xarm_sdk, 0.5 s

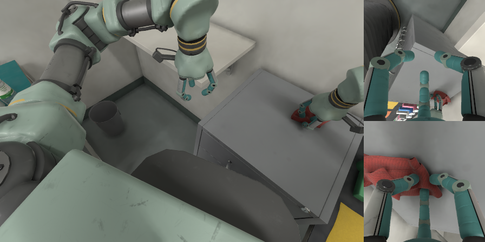R 575 -253 870, 27 -3 -96, -37 92 -14, 21, tips 0 -19 147, 16 9 147, -16 9 148. L 419 133 1001, 14 -5 -99, 76 64 7, 40, tips 0 28 147, 24 -14 147, -24 -14 146. Base. Camera 91 29 1342, 51 23 -83, 41 -91 0
right.set_servo_cartesian([574.5, -253.1, 869.8, -171.9, 13.7, -156.0])
right.set_gripper_position(128)
right.move_thumb(0.0, -19.3, 147.3)
right.move_index(16.1, 9.3, 146.9)
right.move_middle(-15.8, 9.2, 147.6)
left.set_servo_cartesian([418.6, 132.8, 1000.7, 175.7, 7.6, 129.4])
left.set_gripper_position(239)
left.move_thumb(0.0, 28.2, 146.5)
left.move_index(24.5, -13.8, 146.6)
left.move_middle(-24.0, -13.8, 146.5)
base.move(0.0, 0.0, 0.0)

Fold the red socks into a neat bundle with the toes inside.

right.set_servo_cartesian([574.0, -253.3, 868.7, -172.0, 13.6, -156.0])
right.set_gripper_position(0)
right.move_thumb(0.0, -7.9, 146.3)
right.move_index(6.6, 3.9, 146.7)
right.move_middle(-10.6, 6.5, 146.1)
left.set_servo_cartesian([418.5, 132.7, 1000.7, 175.7, 7.6, 129.4])
left.move_thumb(0.0, 28.5, 146.5)
left.move_index(24.2, -13.5, 146.5)
left.move_middle(-24.1, -13.6, 146.4)
base.move(-0.1, 0.0, 0.0)
